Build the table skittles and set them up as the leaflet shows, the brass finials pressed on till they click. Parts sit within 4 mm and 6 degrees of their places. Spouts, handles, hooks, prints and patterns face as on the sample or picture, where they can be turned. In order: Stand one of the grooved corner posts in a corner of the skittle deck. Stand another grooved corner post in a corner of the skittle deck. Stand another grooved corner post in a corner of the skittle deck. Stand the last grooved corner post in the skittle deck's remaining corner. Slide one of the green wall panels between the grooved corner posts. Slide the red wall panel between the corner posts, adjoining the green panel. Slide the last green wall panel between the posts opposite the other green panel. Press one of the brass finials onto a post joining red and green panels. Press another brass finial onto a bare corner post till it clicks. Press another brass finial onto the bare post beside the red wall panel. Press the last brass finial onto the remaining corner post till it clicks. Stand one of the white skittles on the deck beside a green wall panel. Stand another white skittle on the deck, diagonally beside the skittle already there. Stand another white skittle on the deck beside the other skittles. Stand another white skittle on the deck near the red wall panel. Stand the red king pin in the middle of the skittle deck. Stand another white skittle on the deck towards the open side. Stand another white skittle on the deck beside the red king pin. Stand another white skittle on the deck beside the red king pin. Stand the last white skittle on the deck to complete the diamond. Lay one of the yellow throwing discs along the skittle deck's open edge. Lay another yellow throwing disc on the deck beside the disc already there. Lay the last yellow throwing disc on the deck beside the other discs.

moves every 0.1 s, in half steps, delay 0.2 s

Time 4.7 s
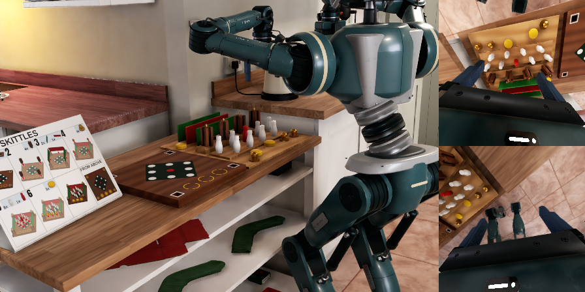C517 R598559726500600501588500548110e671518730 L532573692500600499412500452110e484529635

L468500456500468500460
L449500437500450500460
L436502427500436500460
L427506426500428500466
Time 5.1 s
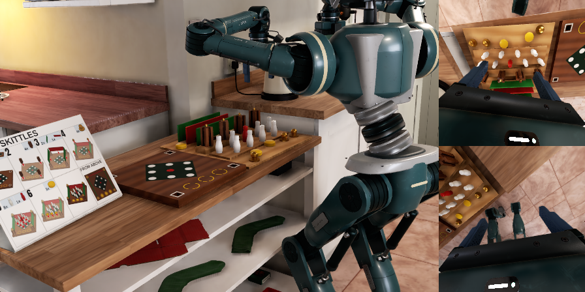C517 R598559726500600501588500548110e671518730 L526573683500600500425500434088e480530625

L421510434499426502500
L414518449499426502500
L408528466500428500500e499524423
L407538496500428500500e501520456
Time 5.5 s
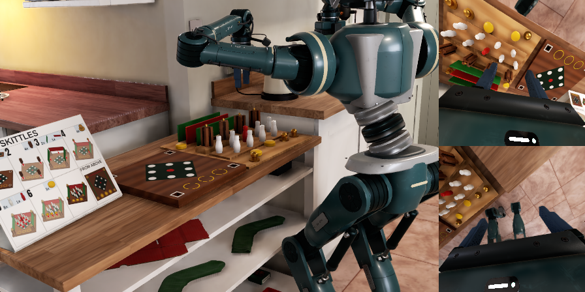C517 R598559726500600501588500548110e671518730 L508575669500600500472500404054e477536603

L412544522499428502500e499516495
L426556542497426501500e497510521
L439566555500428500500e496506537
L453570556500432500500
